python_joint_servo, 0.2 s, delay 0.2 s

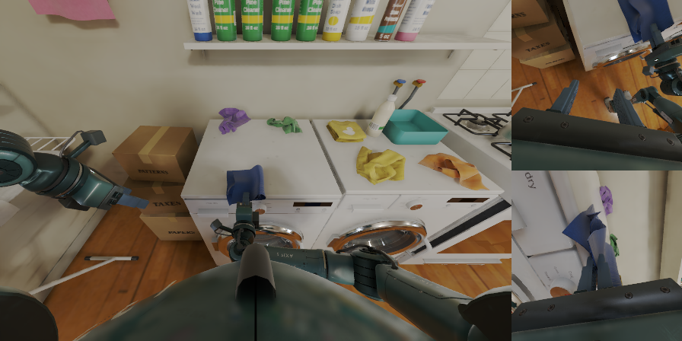R joints 32 9 -87 88 -50 -81 7, 476 34 858, 99 0 -13, 13 -1 99, 5. L joints -3 73 13 138 80 -85 14, 355 295 1022, 36 -22 -91, -51 -86 1, 60. Torso joints 427. Base. Head 0 45. Camera 110 0 1357, 71 0 -71, 0 -100 0
right.servo_j([0.560, 0.150, -1.512, 1.534, -0.881, -1.411, 0.119])
right.gripper.move(0.005)
left.servo_j([-0.053, 1.277, 0.224, 2.406, 1.399, -1.478, 0.242])
left.gripper.move(0.060)
torso.move(0.427)
base.move(0.000, 0.000, 0.000)
head.move(0.000, 0.784)

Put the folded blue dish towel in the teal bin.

right.servo_j([0.566, 0.160, -1.501, 1.570, -0.860, -1.418, 0.088])
right.gripper.move(0.002)
left.servo_j([-0.052, 1.278, 0.224, 2.406, 1.400, -1.478, 0.243])
